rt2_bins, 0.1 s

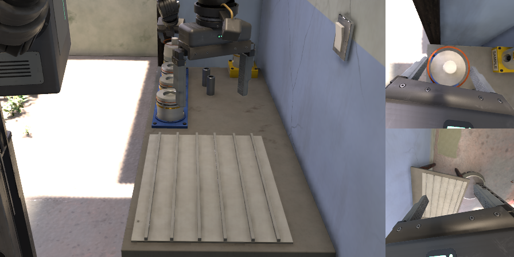R 417 -403 408, 0 0 -100, -97 -26 0, 110. L 516 744 160, 21 53 -82, 93 -36 0, 100. Base. Camera 257 -1056 700, 17 86 -47, 98 -18 2

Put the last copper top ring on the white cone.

0 128 128 128 128 128 128 0 128 128 121 128 128 128 25 128 128 128
